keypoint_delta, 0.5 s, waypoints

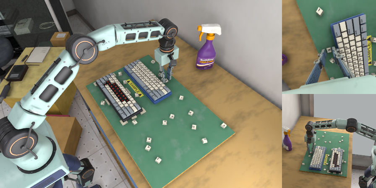R 68 746 714, 0 100 1, -86 0 -52, 26. Base. Camera 1754, -6 77 63, 100 8 0

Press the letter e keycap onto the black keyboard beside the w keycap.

R499500500492499494511500505 B500500500
